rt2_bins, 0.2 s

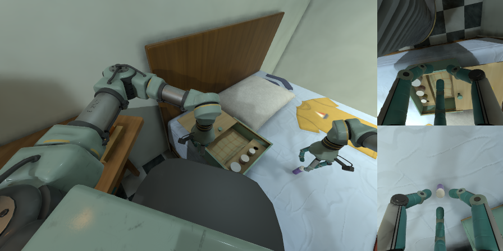R 495 -484 606, -14 -7 -99, 1 100 -7, 42, tips 0 -29 146, 25 14 147, -25 14 146. L 387 42 719, 0 0 -100, 28 96 0, 30, tips 0 23 147, 20 -12 147, -20 -11 147. Base. Camera 100 18 1208, 62 17 -77, 26 -96 0

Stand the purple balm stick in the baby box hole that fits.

0 128 127 128 127 128 128 180 128 128 128 128 128 128 128 128 128 128 128 128 128 128 128 200 128 128 128 128 128 128 128 128 128 128 128 128
